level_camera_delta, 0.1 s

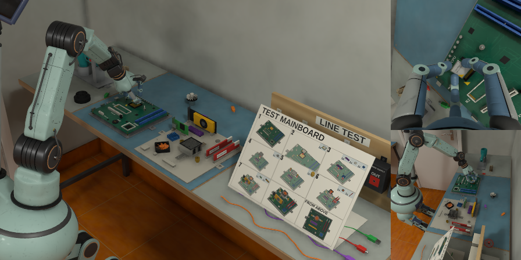R -249 1102 1973, 37 86 35, -62 51 -60, 25, tips 0 -17 145, 20 9 146, -20 9 146. Base. Camera 1148, 0 54 84, 100 0 0

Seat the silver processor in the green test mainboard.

R500501499500500500485i493500498m506500498 B500500500
